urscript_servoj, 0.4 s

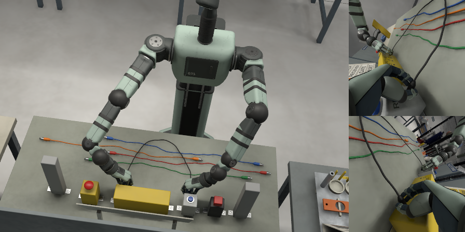R joints 82 23 -8 25 -70 -36 -66, 583 -278 51, 23 1 -97, -6 100 0, 17, tips 18 26 104, 21 56 106, 5 55 106, -9 36 47. L joints 94 9 35 64 -4 -27 -104, 584 21 51, 23 -2 -97, 7 100 -1, 17, tips 14 -24 105, 20 -53 106, 6 -54 105, -8 -36 47. Torso joints 825. Base. Camera 1435 -81 1740, -60 -1 -80, -10 99 7
servoj([1.4246, 0.4071, -0.1362, 0.4403, -1.2162, -0.6302, -1.1542]) # right
rq_move(202) # right
set_thumb([0.018, 0.026, 0.104]) # right
set_index([0.021, 0.056, 0.106]) # right
set_middle([0.005, 0.055, 0.106]) # right
set_ring([-0.009, 0.036, 0.047]) # right
servoj([1.6468, 0.1558, 0.6038, 1.1114, -0.0784, -0.4659, -1.8100]) # left
rq_move(203) # left
set_thumb([0.014, -0.024, 0.105]) # left
set_index([0.020, -0.053, 0.106]) # left
set_middle([0.006, -0.054, 0.105]) # left
set_ring([-0.008, -0.036, 0.047]) # left
set_torso([0.825])
set_base([0.000, 0.000, 0.0000])

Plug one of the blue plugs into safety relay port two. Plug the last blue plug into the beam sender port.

servoj([1.7147, 0.2406, -0.5686, 1.0315, -1.3051, -0.2517, -1.3002]) # right
rq_move(161) # right
set_thumb([0.014, 0.019, 0.104]) # right
set_index([0.020, 0.061, 0.105]) # right
set_middle([0.005, 0.061, 0.105]) # right
set_ring([-0.009, 0.034, 0.054]) # right
servoj([1.7975, 0.2718, 0.6332, 1.4428, -0.0029, -0.2939, -1.8112]) # left
rq_move(162) # left
set_thumb([0.013, -0.018, 0.105]) # left
set_index([0.020, -0.060, 0.106]) # left
set_middle([0.006, -0.060, 0.105]) # left
set_ring([-0.008, -0.034, 0.054]) # left
set_torso([0.826])
set_base([0.000, 0.000, 0.0004])
